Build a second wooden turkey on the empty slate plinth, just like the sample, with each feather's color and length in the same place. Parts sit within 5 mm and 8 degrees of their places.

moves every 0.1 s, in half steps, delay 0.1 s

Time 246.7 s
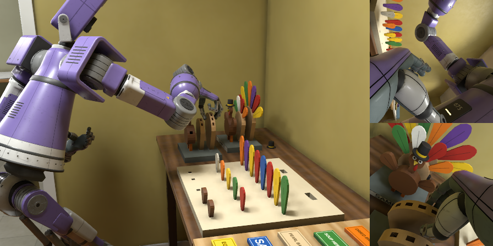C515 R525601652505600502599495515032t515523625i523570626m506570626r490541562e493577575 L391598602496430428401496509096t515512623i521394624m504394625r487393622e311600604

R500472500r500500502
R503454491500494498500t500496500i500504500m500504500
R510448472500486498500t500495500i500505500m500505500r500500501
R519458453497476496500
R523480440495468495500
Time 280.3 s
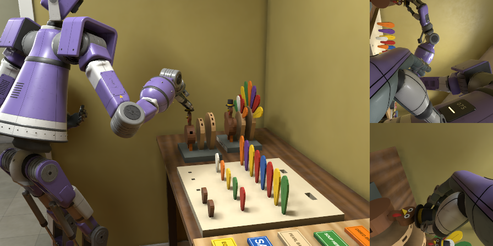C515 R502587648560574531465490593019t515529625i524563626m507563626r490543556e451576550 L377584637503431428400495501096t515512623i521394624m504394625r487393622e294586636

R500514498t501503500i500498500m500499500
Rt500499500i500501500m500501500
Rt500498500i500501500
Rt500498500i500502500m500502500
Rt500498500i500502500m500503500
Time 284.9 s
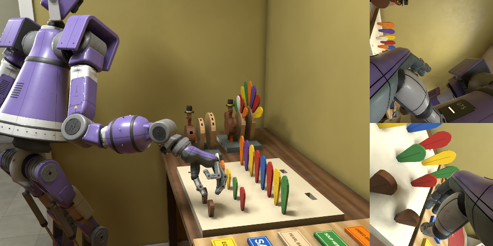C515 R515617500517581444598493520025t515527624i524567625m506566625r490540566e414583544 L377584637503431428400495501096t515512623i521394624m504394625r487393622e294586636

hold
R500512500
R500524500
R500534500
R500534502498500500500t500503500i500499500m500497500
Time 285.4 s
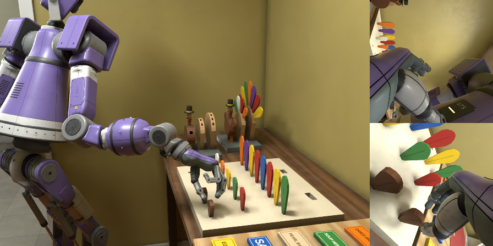C515 R515620500517581444598493520025t515527624i524567625m506566625r490540566e414583545 L377584637503430428400495501096t515512623i521394624m504394625r487393622e294586636

R500532502t500505500i500496500m500495500
R500526500t500505500m500495500
R500514500t500504500i500496500m500495500
Rt500504500i500496500m500495500
R500500500t500504500i500496500m500495500
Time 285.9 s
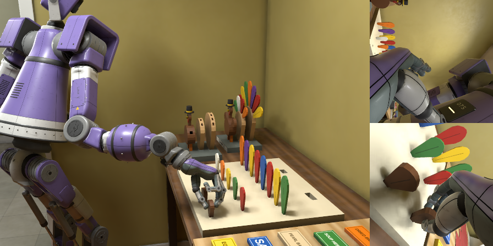C515 R515627500517580443598494520014t515532624i524562625m506560625r490540566e414585547 L377584637503431428400495501096t515512623i521394624m504394625r487393622e294586636

Rt499504500i500496500m500495500
Rt499499500i500496501m500500499
Ri500496500m500500499
R500498500i500494499
R500482500t500503499i500497499
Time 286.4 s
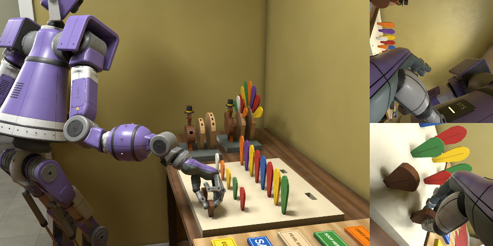C515 R515627500517580443598494520011t515532625i524557626m506558625r490540566e414584547 L377584637503430428400495501096t515512623i521394624m504394625r487393622e294586636

R500462500t501511498i499496499m500497499r500500499
R499444506502500500500t502517495i498494498m500494498r500500497
R498432516504500501500t502519494i498491497m500492497
R497432545512500502500i498490496m499492496r500500497
R497438573519500503500i498489496m499491496r500500497e501504506
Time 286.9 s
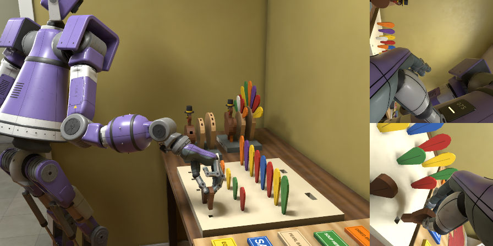C515 R514614503517582445598493520007t515535624i524556626m507557625r490540563e413583544 L377584636503431428400495501096t515512623i521394624m504394625r487393622e294586636

R493452588523500505500t502518494r500500497e504512514
R494460596525500504500r500500497e509512517
R495470600527500504500e511514519
R495476602529500506500i497491496r500501497e515514522
R493482602529500506500
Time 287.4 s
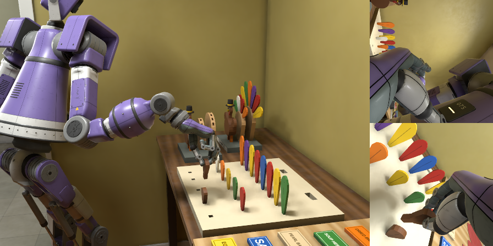C515 R513603528514592464598492519007t514534625i525555626m506557625r490540559e414585547 L377584637503430428400495501096t515512623i521394624m504394625r487393622e294586636

R495482602527500504500
R493486602527500506500t503518494r500501499
R493488602527498506500
R495490604529498506500
R495492604529500504500r500501499
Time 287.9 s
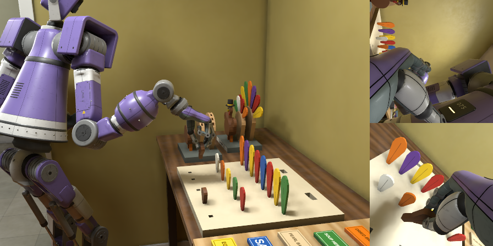C515 R511599556510599488598492517007t515534625i523556625m506557625r490542557e418589555 L377584637503430428400495501096t515512623i521394624m504394625r487393622e294586636

R493494604527500504500
R493496602527500506500e516520552
R493496602527500506500e514520556
R493496604527500504500e510516551
R493500602527498504500e501506522
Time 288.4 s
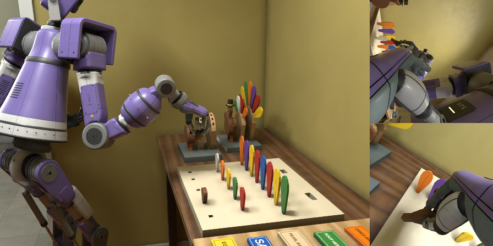C515 R509598585506599513599492515007t515534625i523556625m506557625r490543556e423594567 L377584637503430428400495501096t515512623i521394624m504394625r487393622e294586636

R495502602529498504500e499498492
R495506600527500506500e501494478
R493510600527500506500e502492475
R494518594525500504500e501492478
R494526584523500503500e498496486
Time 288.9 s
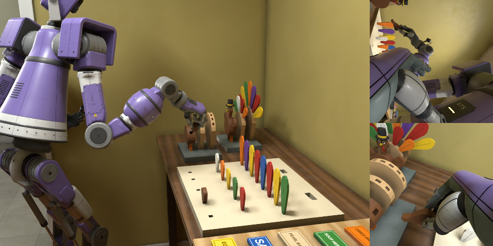C515 R508599613501593536599493514007t515534625i523556625m506557625r490543556e423594567 L377584637503431428400495501096t515512623i521394624m504394625r487393622e294586636

R494532557514500502500e494496487
R497534531e491498493
R499522510
hold
hold
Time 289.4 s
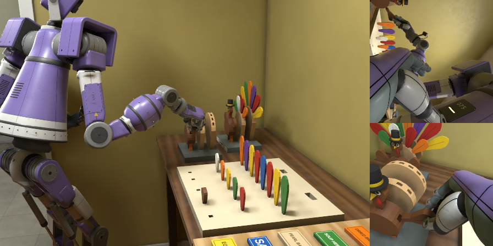C515 R507606624500590544599493513007t515534625i523556625m506557625r490543556e422594565 L377584637503431428400495501096t515512623i521394624m504394625r487393622e294586636

hold
R500502502498500502500
R501502504499500506500
R501502506497500507500
R501502508497500505500
R499504510
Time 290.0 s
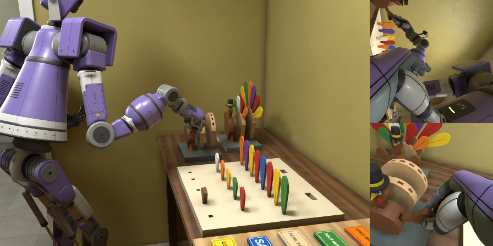C515 R507606625497591542599497513007t515534625i523556625m506557625r490543556e424594566 L377584637503431428400495501096t515512623i521394624m504394625r487393622e294586636

R499506510500500502500
R499504508
hold
hold
hold
R497504507
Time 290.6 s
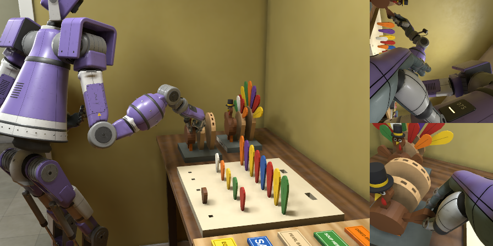C515 R507607627496591542599498513007t515534625i523556625m506557625r490543556e425594567 L377584637503430428400495501096t515512623i521394624m504394625r487393622e294586636

R496508515
R497510521
R499508520t502514496i499493498m500493497
Rt501505499i500498499m500498499
Rt500499500i500501500m500501500
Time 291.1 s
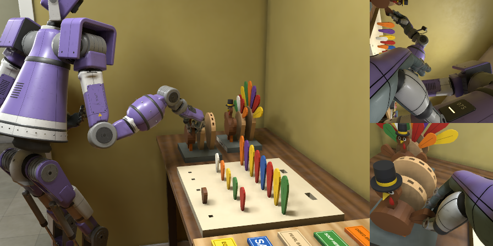C515 R506609631496591542599498513007t515534625i524556626m506557625r490543556e425595569 L377584637503430428400495501096t515512623i521394624m504394625r487393622e294586636

Rt500499500m500501500
Rt500498500i499502500m500502500
Rt500498500i500502500m500502500
Rt500495500i500507500m500506500r500499502
Rt501495500i500508500m500507500r500499505
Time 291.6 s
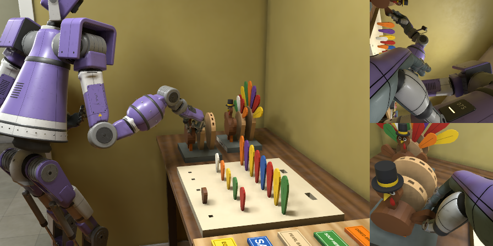C515 R506609631496591542599498513013t514531625i523559626m506560625r490543556e425595570 L377584637503430428400495501096t515512623i521394624m504394625r487393622e294586636

Rm500506500r500499505
Rr500499506
Rr500499505
R499486496r500499504
R501470492t500503500i500498500m500499500
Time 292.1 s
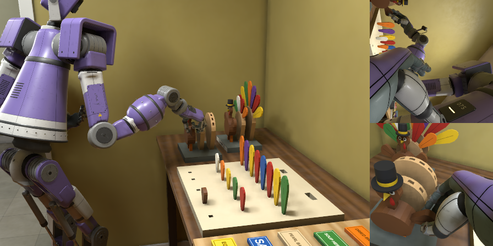C515 R506609630496591542599498513025t515527625i523566626m506567625r490541564e425595570 L377584637503430428400495501096t515512623i521394624m504394625r487393622e294586636

R510460472496500499500t500505499
R520462446491500497500t500502500r500500501
R531478425489500494500t500501500m500498500
R538498414489500492500
R540510405487500492500
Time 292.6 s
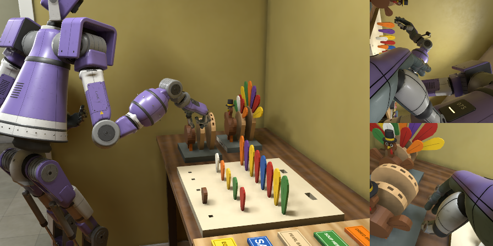C515 R511601618499593537599496513020t515530625i523564626m506565625r490540566e429592564 L377584637503431428400495501096t515512623i521394624m504394625r487393622e294586636

R542512405487500492500
R543512407487500492500
R541512407485500492500
R537516410485502492500
R534520418487502492500
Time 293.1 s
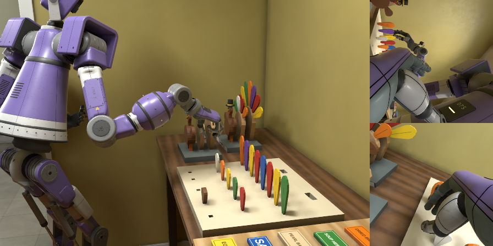C515 R522605592506597524599491514019t515530625i523564626m506564625r490540566e430586552 L377584637503431428400495501096t515512623i521394624m504394625r487393622e294586636

R526528442491500495500
R515532465495500497500
R506526487
hold
R500502500
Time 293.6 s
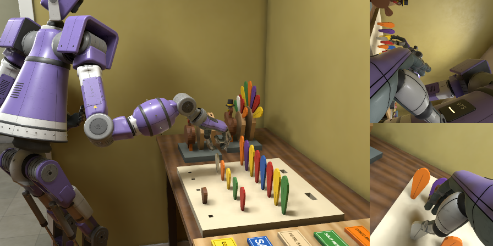C515 R527611581509598519598488514019t515530625i523564626m506564625r490540566e429584548 L377584637503431428400495501096t515512623i521394624m504394625r487393622e294586636

hold
hold
R500510500
R500522500
R498534500
R498538500t500502500i500498500m500499500
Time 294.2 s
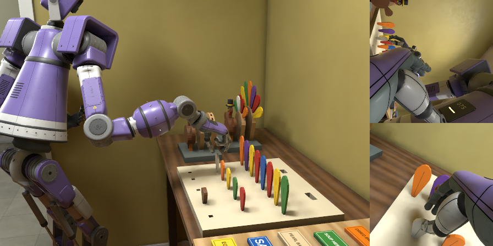C515 R527614581509598519598488514019t515530625i523564626m506564625r490540566e428584549 L377584637503430428400495501096t515512623i521394624m504394625r487393622e294586636

R500536500t500506500i500494500m500495500
R500532500
R500522500t500506500i500494500m500495500
Rt500506500i500494500m500495500
Rt500505500i500494500m500495500
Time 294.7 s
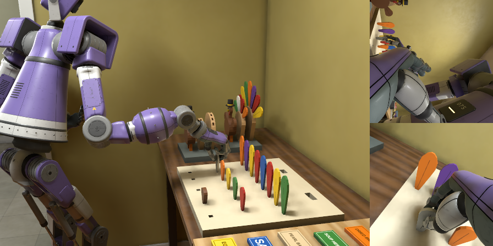C515 R527622581509598519598488514006t515536625i523558626m506558625r490540566e426586550 L377584637503431428400495501096t515512623i521394624m504394625r487393622e294586636

Rt500502500i500493500m500495500
Rt500506498i500497499m500498499
Rt501512496i499496498m500497498r500500498
Rt501517494i498495497m499495497r500500497
Ri498493497m499494497
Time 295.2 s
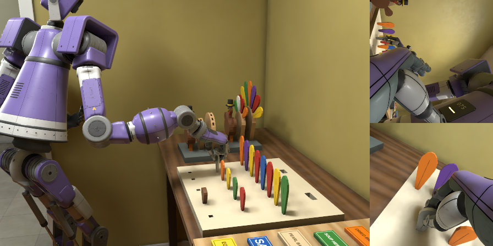C515 R527622581509598519598488514002t515538625i524555626m507556626r490540565e426586550 L377584637503430428400495501096t515512623i521394624m504394625r487393622e294586636

R500494500t501514495r500500497
R500476500t502514495r500500497
R501456504498500498500
R496442517r500500497
R493436535496500501500
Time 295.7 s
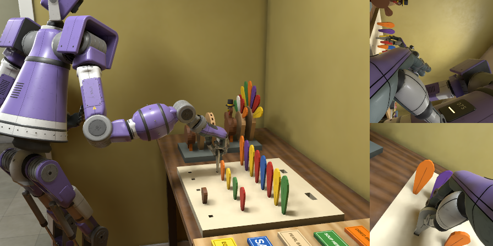C515 R527616581510598518598487514001t515539625i524555626m506556626r490540561e427585549 L377584637503431428400495501096t515512623i521394624m504394625r487393622e294586636

R489438564492500499500r500501497e525508520
R485444589490500499500
R481446602490500498500
R481446602490500498500r500501498
R483450602490500499500
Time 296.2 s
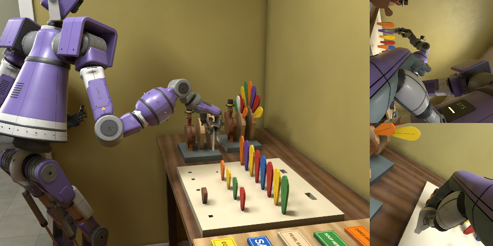C515 R523600601511599511598487515001t515539625i524555626m506556626r490541557e434587555 L377584637503430428400495501096t515512623i521394624m504394625r487393622e294586636

R483454602490500499500
R481454604488500498500
R481456604490500498500
R481458604490500499500
R481460606490500499500
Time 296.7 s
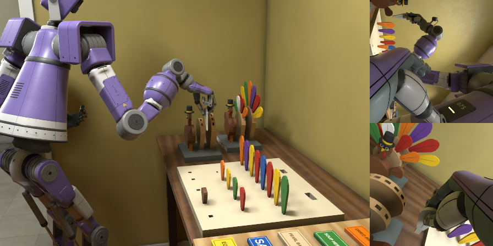C515 R518588628513599501598487516001t515539625i524555626m506556626r490542556e451586570 L377584637503430428400495501096t515512623i521394624m504394625r487393622e294586636

R482462608488500500500
R481466606490498499500
R481470602490498498500
R483480588491498497500
R490506554
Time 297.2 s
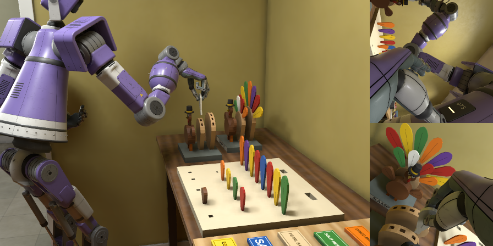C515 R514579655514598490598487517001t515539625i524555626m506556626r490542556e465581596 L377584637503430428400495501096t515512623i521394624m504394625r487393622e294586636

R495526523498500500500
R499522504
hold
hold
R500506498500502500500
R498510498500504498500
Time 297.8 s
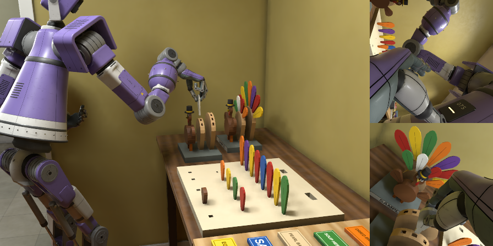C515 R513582660514598488598488517001t515539625i524555626m506556626r490542556e464580602 L377584637503430428400495501096t515512623i521394624m504394625r487393622e294586636

R498512498500504498500
R498512498500504498500
R499512496
R499510496
R500506498
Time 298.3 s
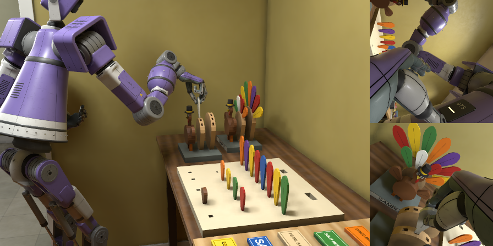C515 R512585659515598488598486514001t515539625i524555626m506556626r490542556e463582601 L377584637503430428400495501096t515512623i521394624m504394625r487393622e294586636

hold
Rt502513495i498491496r499501500
hold
hold
R502508498i499493497m500494497
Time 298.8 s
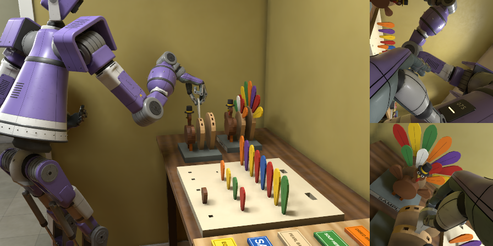C515 R512586659515598488598486514001t515539625i523554625m506556625r489543556e462582600 L377584637503431428400495501096t515512623i521394624m504394625r487393622e294586636

R501516494
R501520492
R501518494t501510497i498494498m500496498
R501512496t500503499i499498499m500498499
Rt500499500i500501500m500501500
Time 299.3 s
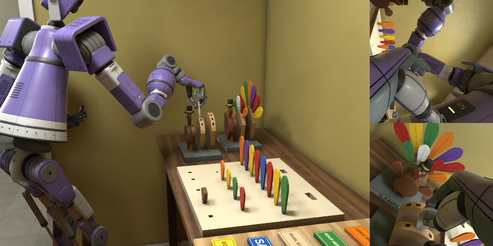C515 R512590658515598488598486514001t515539624i524555625m506556625r489543556e461583598 L377584637503431428400495501096t515512623i521394624m504394625r487393622e294586636

R500500500t500499500i500501500
Rt500498500i500502500m500502500
Rt500498500i500502500m500503500
Rt500494500i500505500m500506500r500499502
Rt500494500i500507500m500506500r500499505
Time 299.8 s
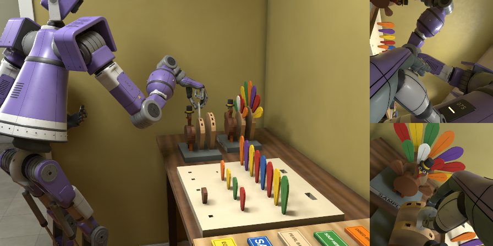C515 R512590658515598488598486514008t515535625i524558625m506559625r489543556e461583598 L377584637503430428400495501096t515512623i521394624m504394625r487393622e294586636

Rr501497507
Ri500503500r501498507
R500494500
R500474502r500500503
R501458494
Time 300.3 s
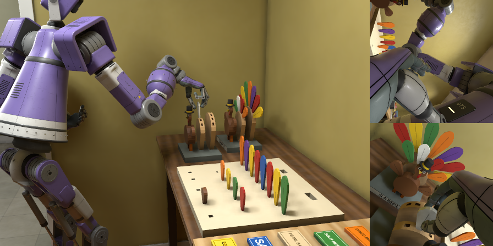C515 R512589658515598488598487514019t515530625i524564625m506564625r490540565e461583598 L377584637503430428400495501096t515512623i521394624m504394625r487393622e294586636

R507454467
R512468433498500502500
R516490407
R519512394498498500500e489504401
R520520388
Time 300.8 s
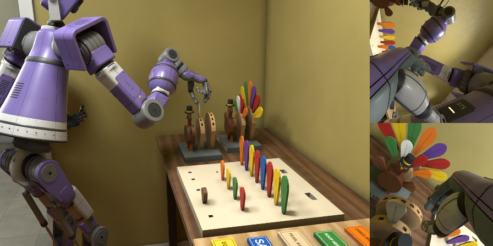C515 R515582643515598487598487515019t515530625i524564625m506564625r490540566e464582591 L377584637503430428400495501096t515512623i521394624m504394625r487393622e294586636

R520520390
R520520390498500500500
R520520390
R520520390
R520522388498500498500
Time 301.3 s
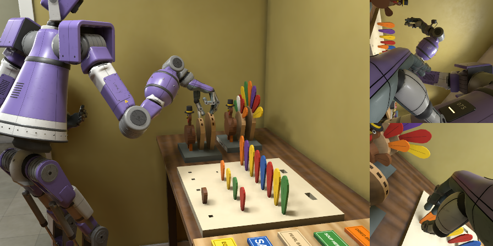C515 R520587613515598486598487516019t515530625i524564625m506564625r490540566e454582565 L377584637503431428400495501096t515512623i521394624m504394625r487393622e294586636

R520520390
R521520386496500501500
R520520390
R520522390
R520522390
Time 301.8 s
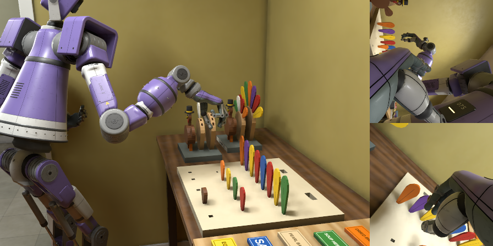C515 R525593583515598485598488517019t515530625i524564625m506564625r490540566e440581549 L377584637503431428400495501096t515512623i521394624m504394625r487393622e294586636

R521520386498500498500
R520520388
R520520390
R520522388498500500500
R520520390
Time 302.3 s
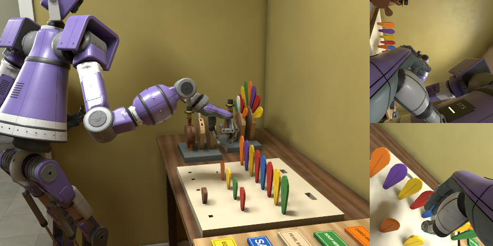C515 R531598553515598484598488517019t515530625i524564625m506564625r490540566e432577540 L377584637503431428400495501096t515512623i521394624m504394625r487393622e294586636

R520520390498500498500
R520520388498500498500
R518520392498500500500
R520520392496500501500
R519524396
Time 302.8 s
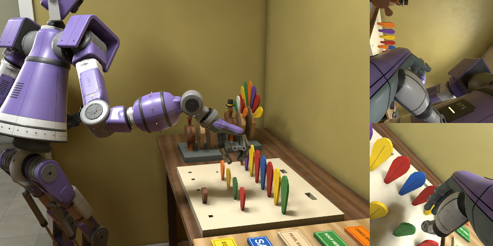C515 R536603524515597483598488518019t515530625i524564625m506564625r490540566e432570534 L377584637503431428400495501096t515512623i521394624m504394625r487393622e294586636

R515528413
R510534444
R506532473
R501520492
R500506498
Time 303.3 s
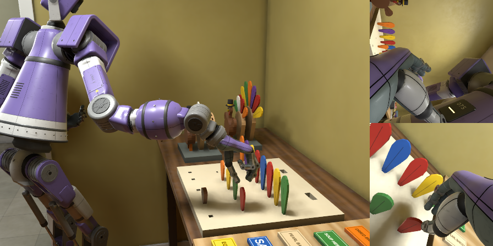C515 R539611507515597482598488518019t515530625i524564625m506564625r490540566e438566533 L377584637503431428400495501096t515512623i521394624m504394625r487393622e294586636

hold
hold
R500514500
R500528500
R500538500500498500500
R500538500t500504500i500497500m500497500
